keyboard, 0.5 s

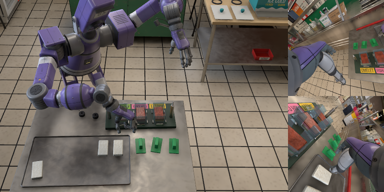R -51 1105 893, 2 93 -36, 100 -1 5, 35, tips 14 13 124, 15 81 125, 6 44 74, -10 41 66. L 185 887 1165, 0 100 0, -50 0 87, 96, tips 15 12 123, 21 -106 124, 4 -106 125, -13 -107 122. Base. Camera 2019, 2 70 71, 100 -3 0

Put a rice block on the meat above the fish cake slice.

R> a32 f33 s31 x1
